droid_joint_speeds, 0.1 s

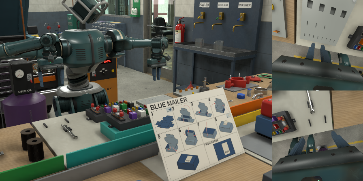R joints 97 78 -78 131 -76 103 -124, 316 -300 1059, 1 0 -100, -1 -100 0, 90. L joints 79 78 -73 127 92 -97 47, 346 321 997, 0 0 -100, -2 -100 0, 20. Torso joints 404. Base. Camera 1672 -718 1431, -79 53 -29, 56 83 0

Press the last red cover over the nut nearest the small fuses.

done
